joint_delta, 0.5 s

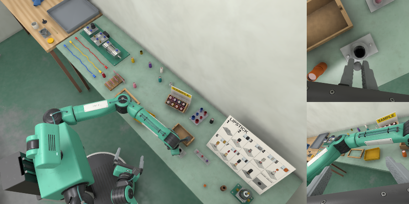R joints 62 54 -12 141 -80 76 48, 391 -155 408, 44 79 -43, 70 -60 -39, 110. L joints 82 -5 -87 63 75 -84 -132, 653 -154 58, 14 -5 -99, -35 -94 0, 16. Torso joints 563. Base. Camera 443 -468 1490, 14 43 -89, 90 -43 -7

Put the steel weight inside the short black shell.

L500487502469501503482484 B500500500
